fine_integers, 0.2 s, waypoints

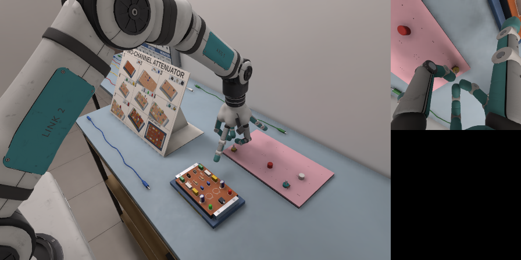R 672 122 854, 0 0 -100, 2 100 0, 13, tips 0 -15 133, 110 -36 132, 9 12 133, -8 12 132, -112 -36 130. Base. Camera 195 -317 1403, 47 64 -61, 77 -63 -7
67174,12208,85359,-289,-31401,40,1303,0,-1452,13258,11033,-3559,13159,852,1186,13285,-823,1185,13227,-11174,-3612,13029,0,0,0

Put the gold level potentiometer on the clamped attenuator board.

67146,12212,84632,-298,-31399,41,1253,0,-1446,13264,11371,-3664,12811,838,1180,13289,-827,1225,13234,-11392,-3684,12807,-83,80,-1
